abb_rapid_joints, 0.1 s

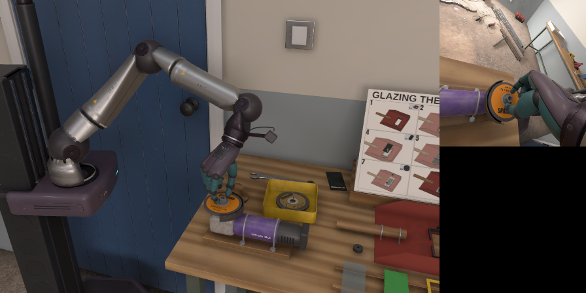R joints -28 49 -62 78 7 84 104, 518 -155 123, 1 1 -100, -66 -75 -1, 15, tips 15 25 124, 15 68 125, 6 43 74, -10 40 66, -21 39 60. Torso joints 616. Base. Camera 577 -1032 735, -6 88 -47, 100 6 -2
MoveAbsJ [-28.4,49.4,-61.6,78.3,7.2,84.2,103.8], vmax, fine, tool0;
g_MoveTo 15.2;
Set_thumb [15.2,25.3,124.0];
Set_index [15.1,67.9,125.3];
Set_middle [6.5,43.2,74.1];
Set_ring [-9.8,40.2,65.9];
Set_little [-21.1,38.7,59.9];
Set_torso [616.5];
Set_base [0.0,0.0,0.0];

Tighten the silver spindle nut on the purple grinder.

MoveAbsJ [-37.5,36.9,-60.5,95.5,-5.2,55.0,80.7], vmax, fine, tool0;
g_MoveTo 15.4;
Set_thumb [15.3,25.2,124.0];
Set_index [15.3,66.9,125.2];
Set_middle [6.4,43.1,74.1];
Set_ring [-9.8,40.6,65.5];
Set_little [-20.9,38.6,59.9];
Set_base [0.1,-0.1,0.0];
